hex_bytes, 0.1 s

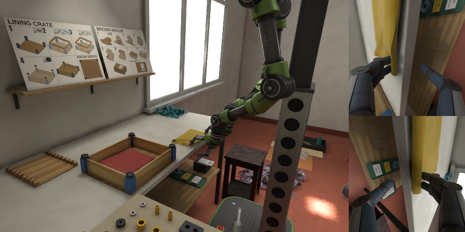R 243 564 1320, -65 64 40, -55 -77 34, 56, tips 0 -37 146, 12 36 147, -12 36 146. L 135 564 1143, -66 64 40, 54 77 -34, 57, tips 0 37 145, 12 -37 146, -12 -38 147. Base. Camera 553, 1 31 95, 100 -2 0

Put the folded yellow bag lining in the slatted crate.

7FF7DF7D78008008008E18008008008008008008008008007FD8257D28008008008DF800800800800800800800800800800800800
